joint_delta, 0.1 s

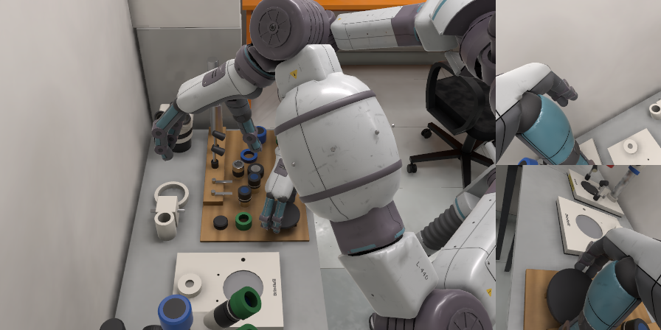R joints 78 41 -80 125 -130 59 -156, 524 39 903, 0 0 -100, 50 86 1, 87, tips 22 3 153, 34 112 155, 9 111 154. L joints 101 51 -41 112 67 -108 45, 675 266 1348, 0 0 -100, -100 0 0, 119, tips 22 14 152, 30 -130 154, 6 -130 154. Torso joints 498. Base. Camera 618 868 1893, 0 -71 -70, -100 1 0

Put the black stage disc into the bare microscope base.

R516436500461492527516485t500517501i499491500m500492499 L499501500499500501499500 B500500500
